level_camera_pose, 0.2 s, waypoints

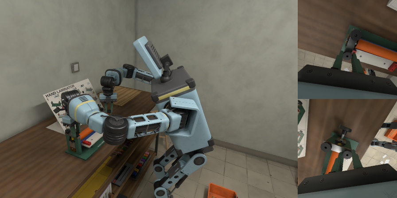R -245 561 1034, 0 100 0, 98 0 21, 26. L -362 560 759, 0 100 0, 28 0 96, 26. Base. Camera 719, 2 41 91, 100 -5 0
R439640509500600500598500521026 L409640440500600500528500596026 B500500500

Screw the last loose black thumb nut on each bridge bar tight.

R438640509499600500599501516000 L409640440500600500533500594000
